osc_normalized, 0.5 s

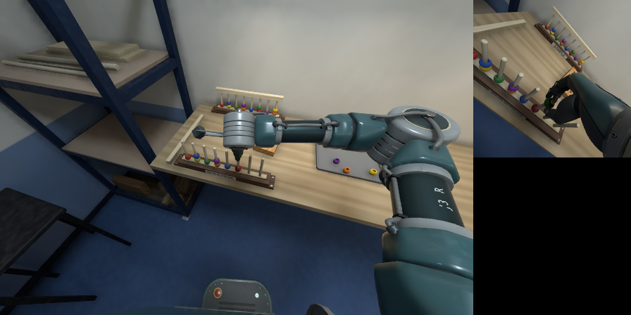R 505 15 1004, 1 -2 -100, 100 -7 1, 15, tips 15 30 124, 24 61 126, 6 60 125, -10 43 56, -22 42 51. Base. Camera 132 1 1423, 65 3 -76, 5 -100 0

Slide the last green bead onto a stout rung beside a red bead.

[0.000, 0.000, 0.000, 0.002, -0.011, -0.001, 0.41, -0.003, -0.050, 0.004, 0.003, 0.053, 0.004, 0.000, 0.049, 0.004, 0.001, -0.008, 0.010, 0.001, -0.013, 0.013, 0.000, 0.000, 0.000]
